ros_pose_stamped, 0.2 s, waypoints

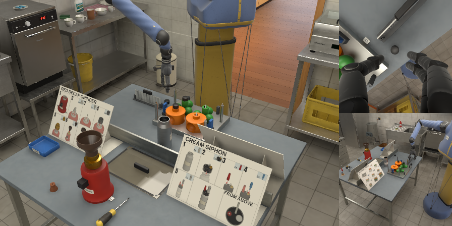R 404 -507 125, -1 -1 -100, -100 2 1, 57, tips 0 -41 176, 15 39 178, -15 39 178. Base. Camera 2363 -852 1192, -83 15 -54, 19 98 -1
pose: {position: {x: 0.4042, y: -0.5070, z: 0.1251}, orientation: {x: 0.700, y: -0.714, z: -0.002, w: 0.008}}
gripper: {position: 0.0575}
thumb: {thumb_x: 0.0000, thumb_y: -0.0408, thumb_z: 0.1762}
index: {index_x: 0.0152, index_y: 0.0392, index_z: 0.1780}
middle: {middle_x: -0.0152, middle_y: 0.0391, middle_z: 0.1776}
base: {forward: 0.0000, left: 0.0000, turn_left: 0.000}

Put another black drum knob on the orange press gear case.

pose: {position: {x: 0.4036, y: -0.5075, z: 0.0874}, orientation: {x: 0.700, y: -0.714, z: -0.001, w: 0.002}}
gripper: {position: 0.0573}
thumb: {thumb_x: 0.0000, thumb_y: -0.0415, thumb_z: 0.1762}
index: {index_x: 0.0152, index_y: 0.0394, index_z: 0.1780}
middle: {middle_x: -0.0152, middle_y: 0.0392, middle_z: 0.1775}
base: {forward: -0.0001, left: 0.0000, turn_left: 0.000}
